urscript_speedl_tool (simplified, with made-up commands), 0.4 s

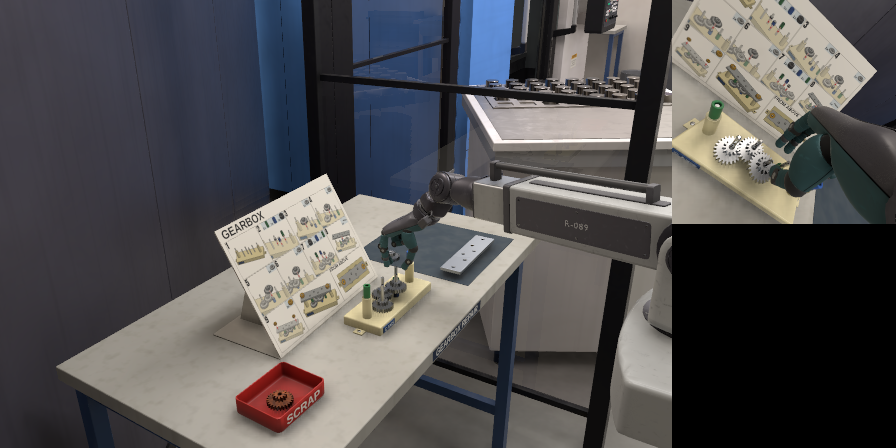R 120 665 1320, -4 100 -1, -85 -2 53, 26, tips 14 27 122, 24 68 123, 6 68 123, -8 29 66, -17 31 59. Base. Camera 778, -1 39 92, 100 3 0

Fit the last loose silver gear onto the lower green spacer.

speedl(in_tool([-0.138, 0.086, -0.089, 0.01, -0.02, 0.00]), a=5)
rq_move(182)
set_thumb([0.000, 0.000, 0.000])
set_index([0.000, 0.003, 0.000])
set_middle([0.000, 0.000, 0.000])
set_ring([-0.001, 0.004, 0.021])
set_little([-0.001, -0.001, 0.010])
set_base([0.000, 0.000, 0.000])
